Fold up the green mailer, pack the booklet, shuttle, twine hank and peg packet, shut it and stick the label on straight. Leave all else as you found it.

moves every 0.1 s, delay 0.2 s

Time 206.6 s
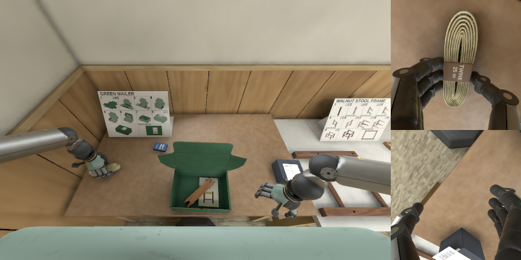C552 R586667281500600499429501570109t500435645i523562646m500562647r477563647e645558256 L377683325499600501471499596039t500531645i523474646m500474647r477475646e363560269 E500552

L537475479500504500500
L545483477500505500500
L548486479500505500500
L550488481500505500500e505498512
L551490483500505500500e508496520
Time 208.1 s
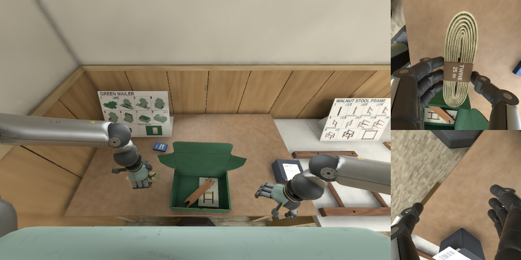C552 R585667281500600499429500570109t500435645i523562646m500562647r477563647e644558256 L449660303499600502496498600039t500531645i523474646m500474647r477475646e386557300 E500552

L553493494500504500500e561487536
L553493495500504500500e561488529
L554494494e564487523
L554495495e564490516
L553496496e558497510
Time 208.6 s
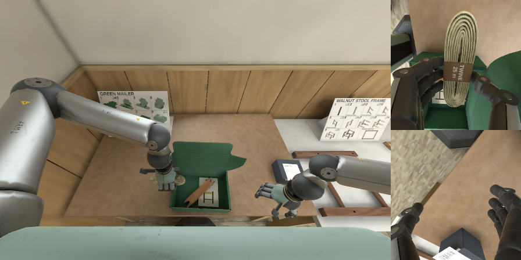C552 R585667281500600499429500570109t500435645i523562646m500562647r477563647e644558256 L478656300499600501503499600039t500531645i523474646m500474647r477475646e419552318 E500552

L553498496e554505505
L552501497e550506502
L549507498
L534520499
L516532499
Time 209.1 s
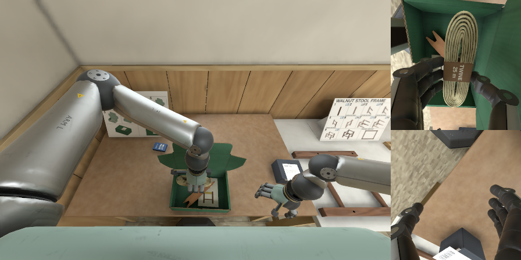C552 R585666281500600499429500570109t500435645i523562646m500562647r477563647e644558256 L507656299499600501503499600039t500531645i523474646m500474647r477475646e448554321 E500552

L503539499
L498539499
L498536499e500528495
L499530499e501526494
L499523499e501516496
